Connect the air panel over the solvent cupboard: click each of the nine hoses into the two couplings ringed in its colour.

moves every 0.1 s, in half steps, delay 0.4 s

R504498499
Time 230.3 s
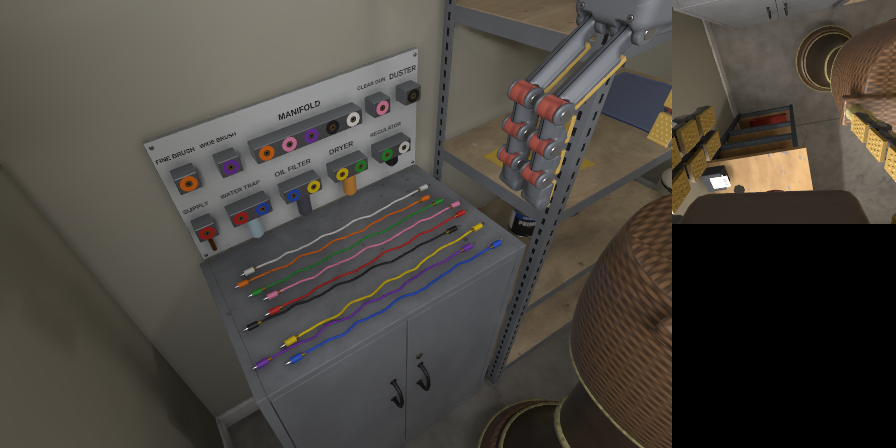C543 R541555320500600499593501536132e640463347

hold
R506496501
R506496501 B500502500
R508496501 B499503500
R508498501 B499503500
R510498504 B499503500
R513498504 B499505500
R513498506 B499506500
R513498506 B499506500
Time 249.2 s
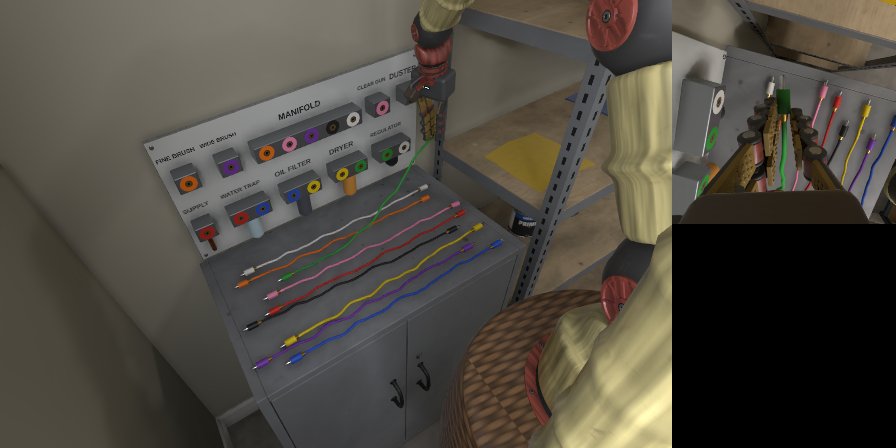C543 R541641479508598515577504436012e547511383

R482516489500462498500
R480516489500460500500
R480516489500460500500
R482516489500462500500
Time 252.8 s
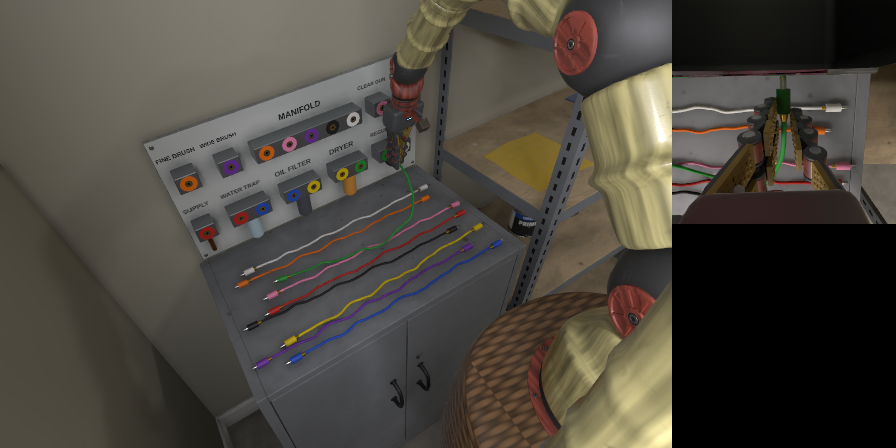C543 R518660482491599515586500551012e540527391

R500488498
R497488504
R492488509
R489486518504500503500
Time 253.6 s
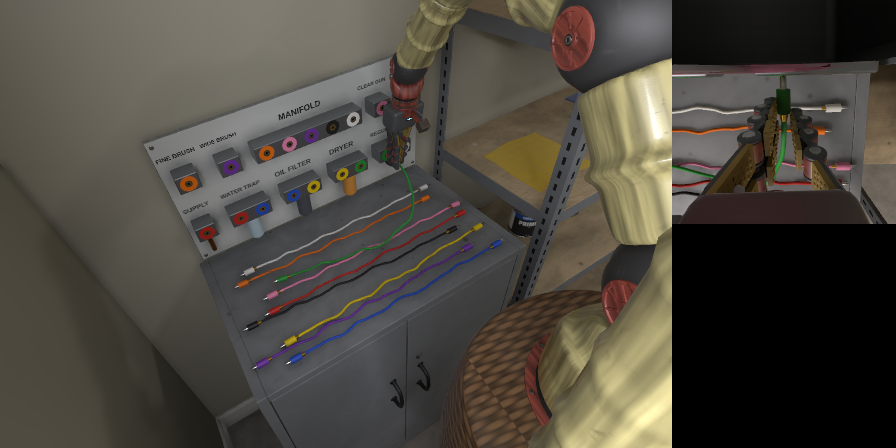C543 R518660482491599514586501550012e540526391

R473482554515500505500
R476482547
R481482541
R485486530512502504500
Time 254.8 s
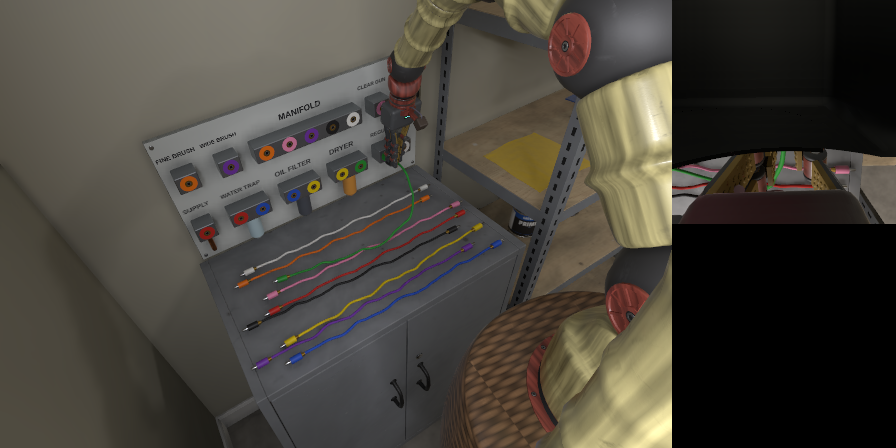C543 R517660484491598515586500551012e540527392

R503492494
R506492487
R509492481500500500500
R511494480
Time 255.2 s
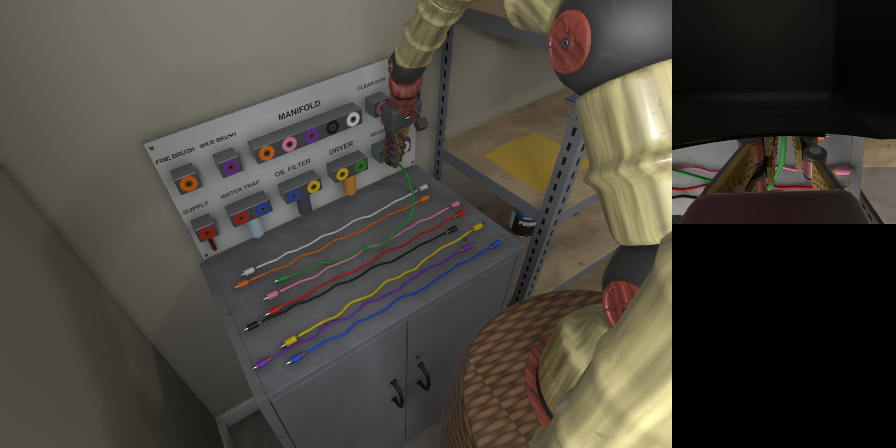C543 R517660484491598516586500551012e540526391

R509494483
R506496489
R503496494498500500500
hold
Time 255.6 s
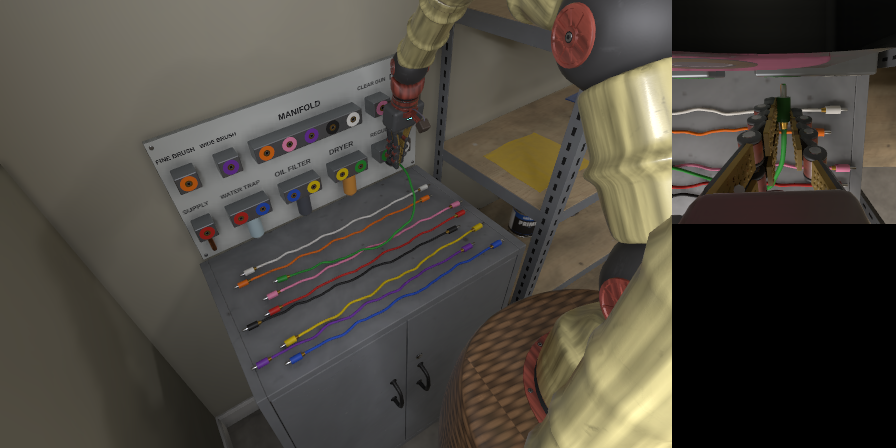C543 R518659482490598517586500551012e541524390

hold
hold
R501496496
hold
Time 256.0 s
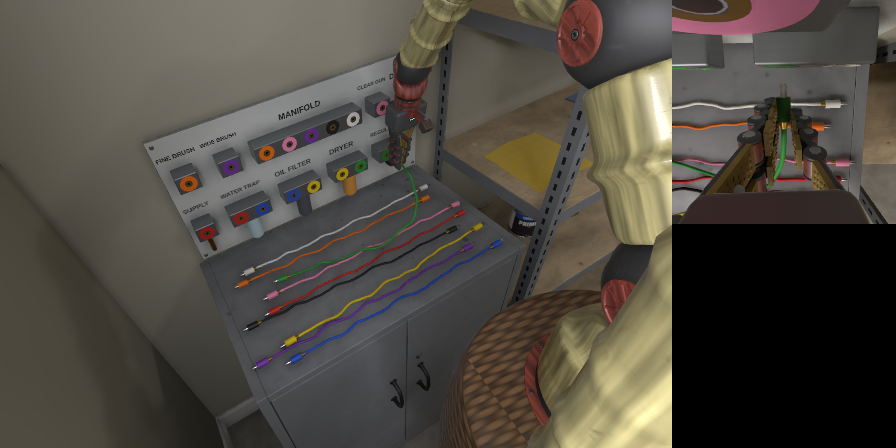C543 R519659480490598516586500551012e541523389

R501496496
R501496496
R501496496
hold
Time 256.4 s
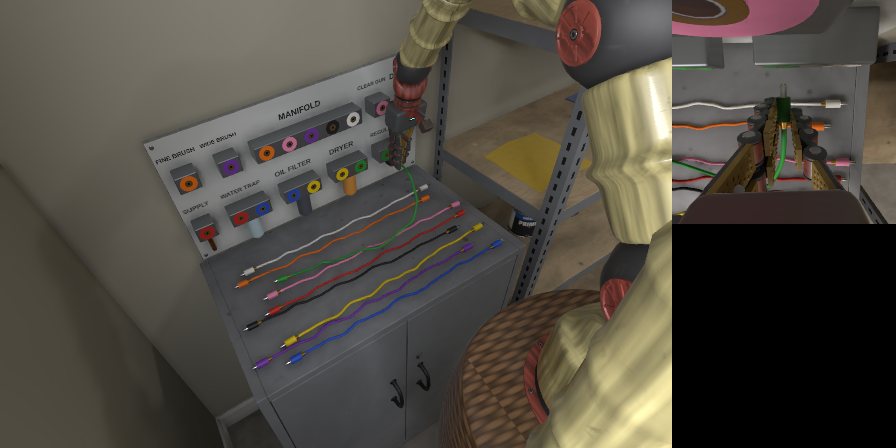C543 R519659480490598516586500551012e541523389

hold
R498496502
R495496507502498500500
R492498513
R489498514
R489496514
R491494515
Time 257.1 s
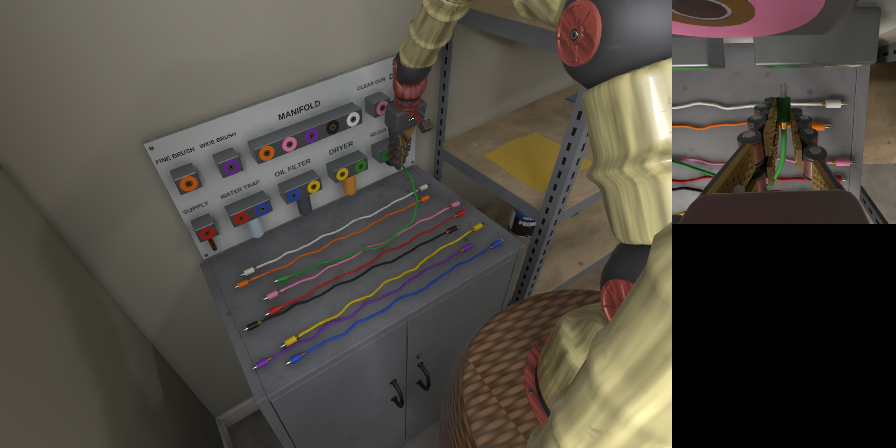C543 R519659481490598516586500551012e541523389

R494496509
R495496507
hold
hold
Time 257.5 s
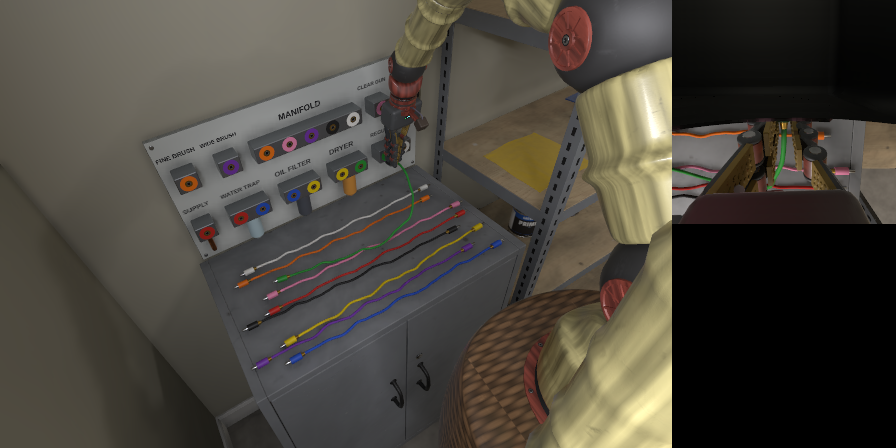C543 R516659484490598516586500552012e540526391

hold
R497492508504500503500
R494492511506500503500
R493490515
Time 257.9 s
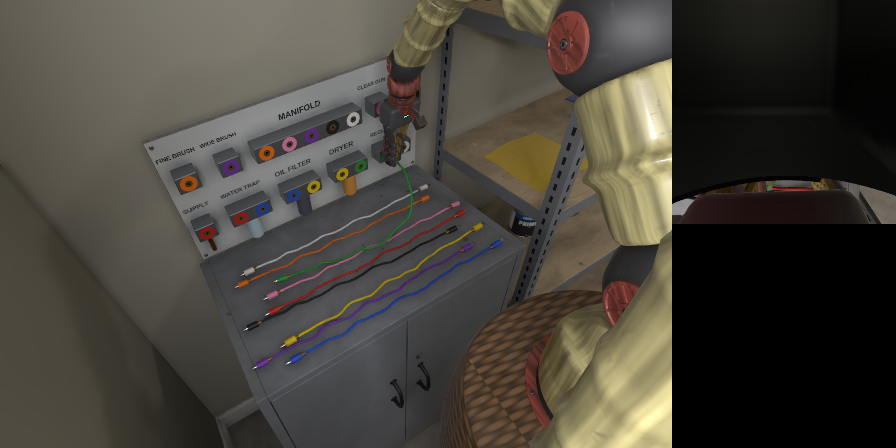C543 R516659485490598516586500552012e539527391

R490488521506500503500
R488488524508500503500
R488486526
R490486523
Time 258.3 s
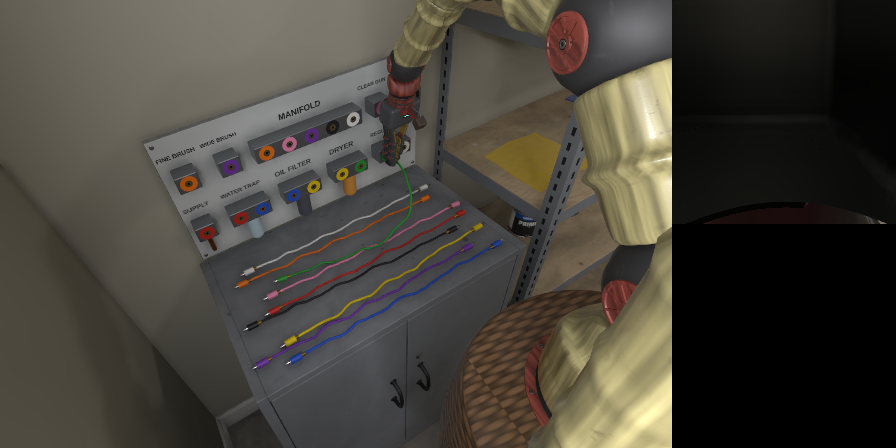C543 R516659486490598516586500552012e540527392

R493486519
R496490510506502501500
R500492500504502501500
R503494494502500500500
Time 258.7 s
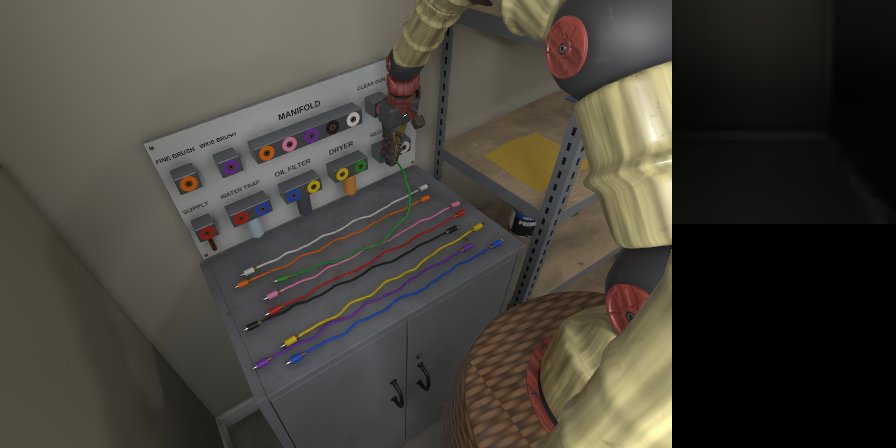C543 R515659487490598516586501552012e539529393

R504494490500500500500
hold
R504496490
hold
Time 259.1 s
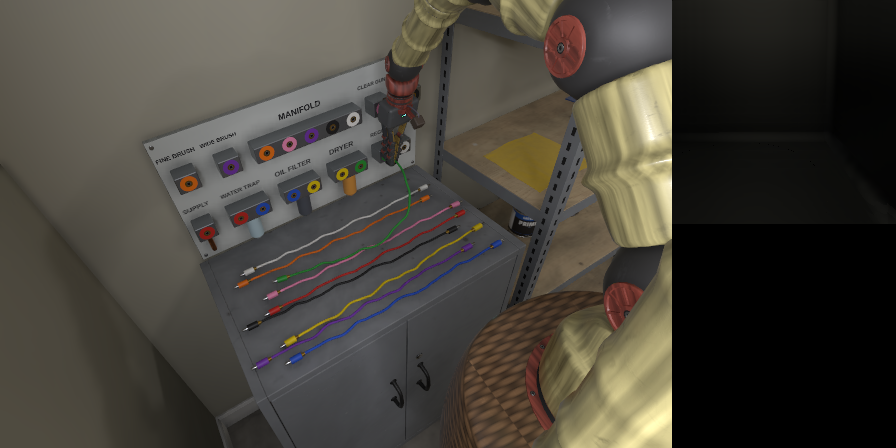C543 R515659487490598517586500551012e539528392

hold
R503496494500500500510
R501496496500498500509
hold
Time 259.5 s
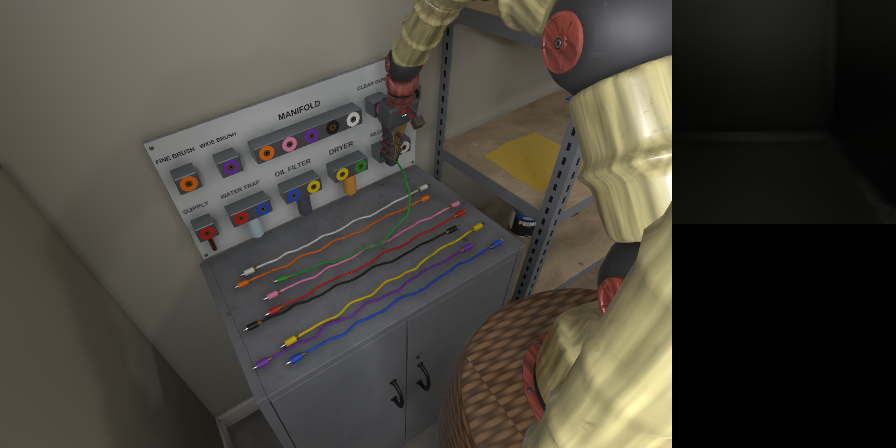C543 R515659487490598517586500551012e539527392

hold
R501496496
hold
R501500496500502500500
R503502492500504500500
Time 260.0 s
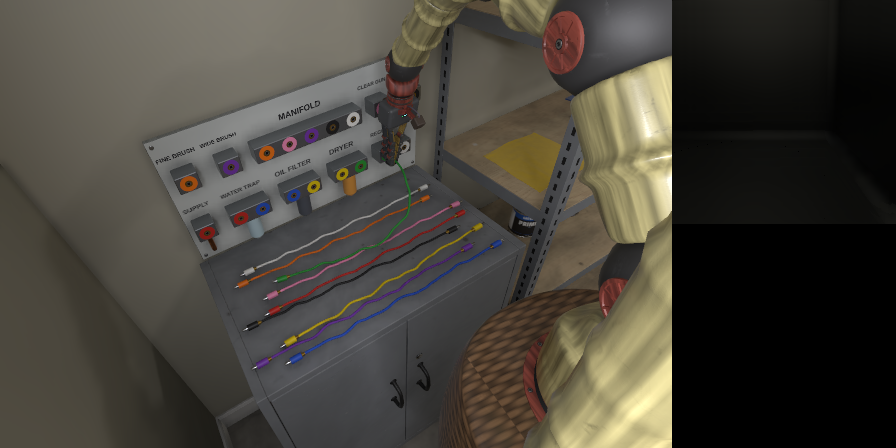C543 R515659487490598517586500552014e539527392

R506502489502504500500
R506498489
R504496490500502500500
hold
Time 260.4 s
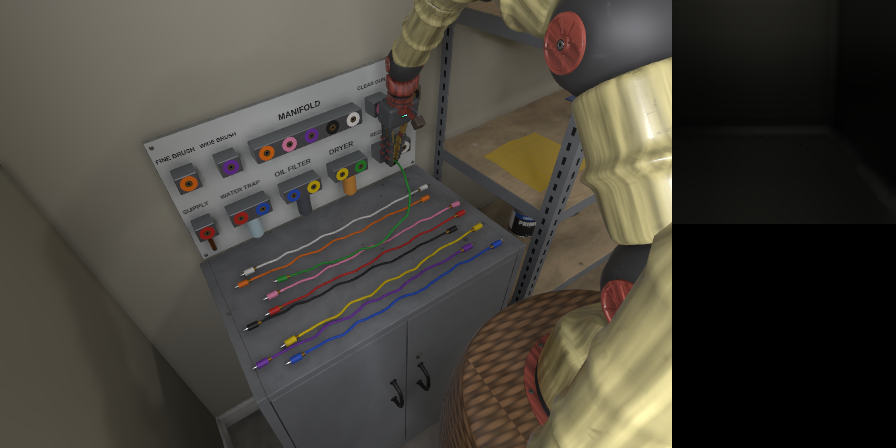C543 R515660486490598517586500551021e539527392

hold
R500498500500500500479
hold
hold
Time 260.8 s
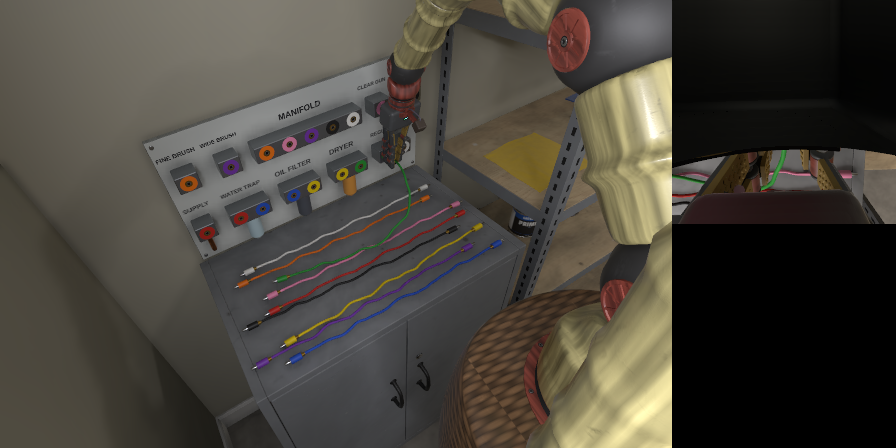C543 R516660485490598517587500549021e539526391

hold
hold
hold
hold
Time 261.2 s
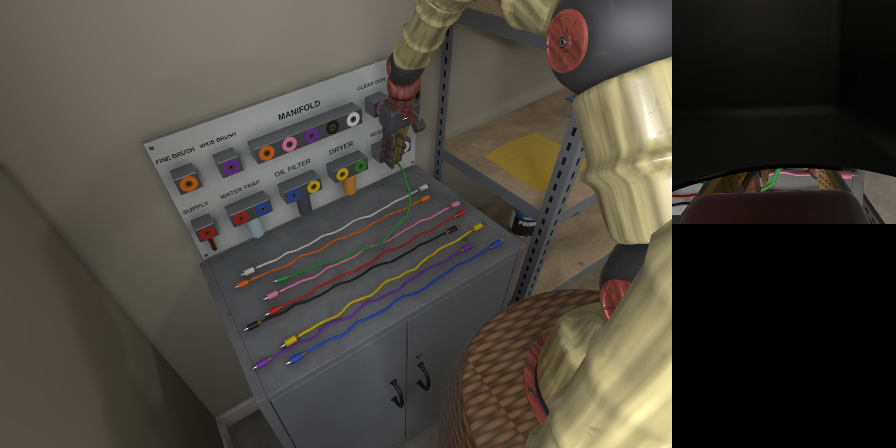C543 R516660485490598517587500549021e539526391

hold
hold
hold
hold
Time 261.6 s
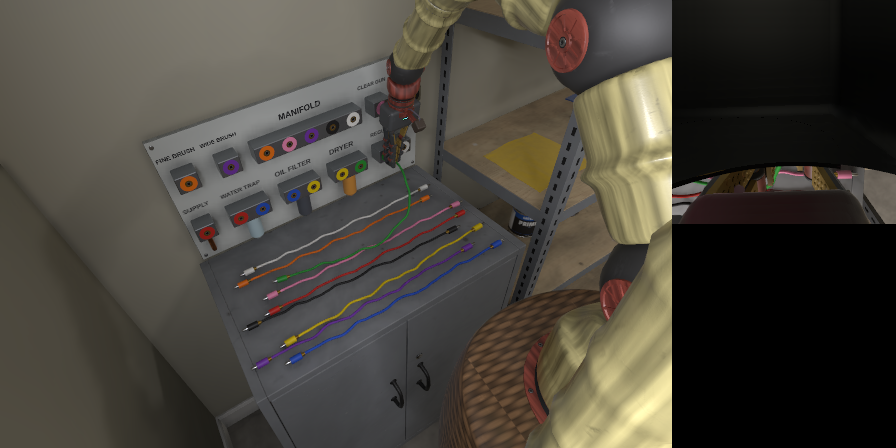C543 R516660485490598517587500549013e539526391

hold
R500494500502498500500
R499492504
R496488510504498503500
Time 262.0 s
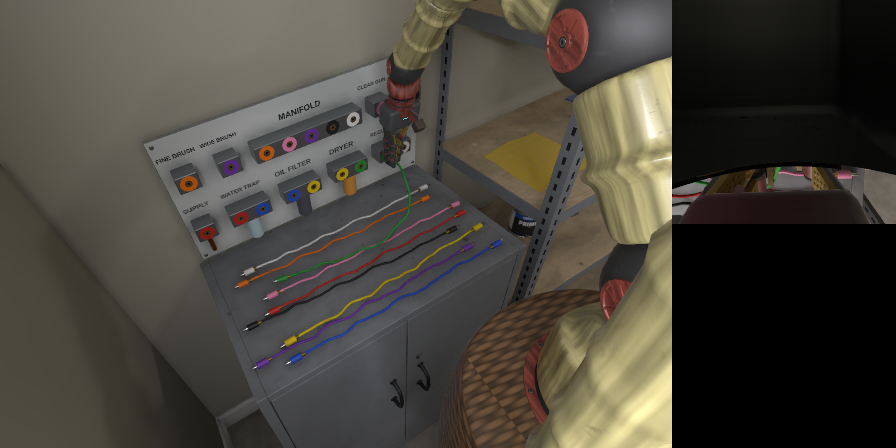C543 R516660485490598517587500549012e539526391

R493488517
R490486523506500503500
R487486528508500503500
R485486532510500504500
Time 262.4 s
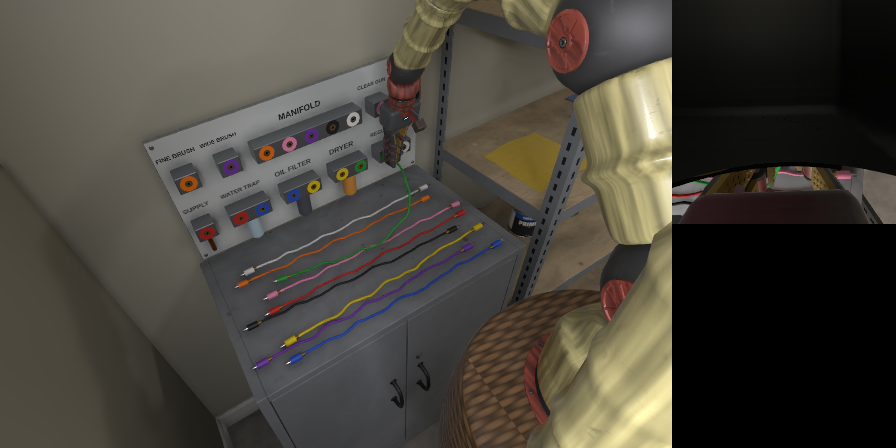C543 R516660485490598517586500550012e540527391

R484484536
hold
R486486534
R490488523510502504500
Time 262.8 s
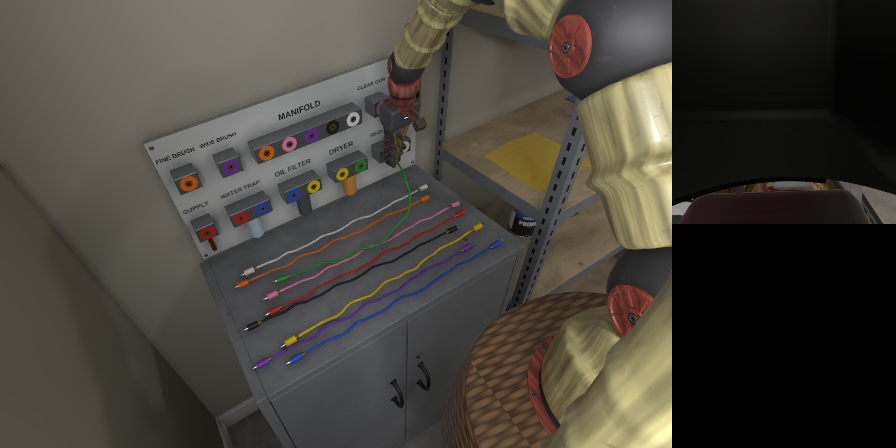C543 R516660485490598516586501551012e539529393

R496492512506502501500
R500494502504500499500
R501496496502500500500
R501496494
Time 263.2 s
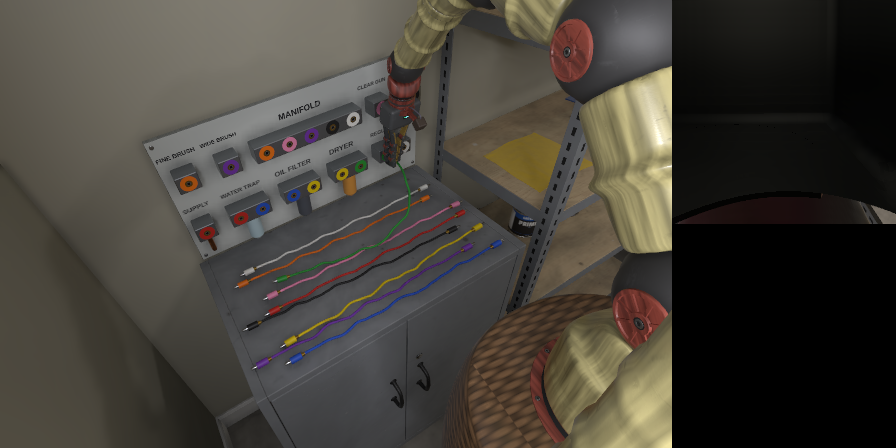C543 R516660485490598516586501551012e539530393

hold
hold
R501496496500500500511
hold
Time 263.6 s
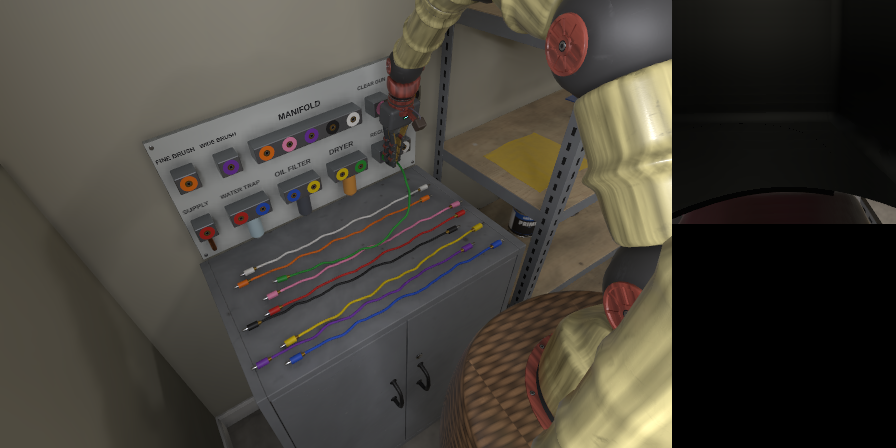C543 R516660485490598516586500551012e539527392

R498496498
hold
hold
R501496496
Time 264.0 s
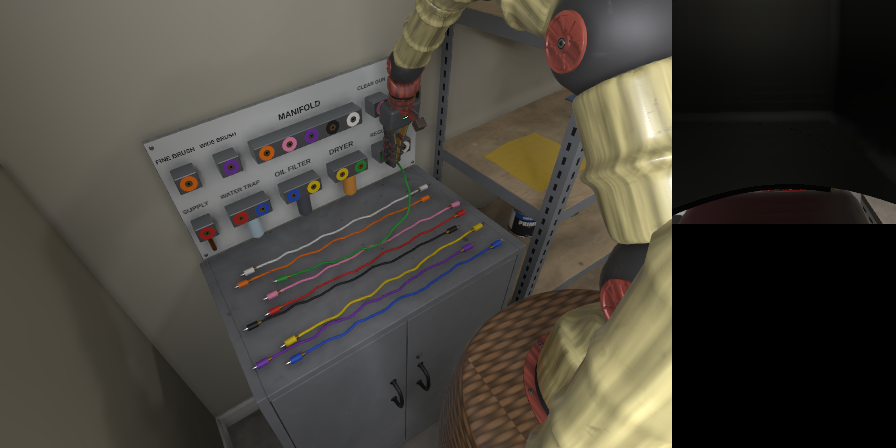C543 R516660485490598516586500551012e540527392

R503490494
R503484492
R506470489
R507462483500498500500
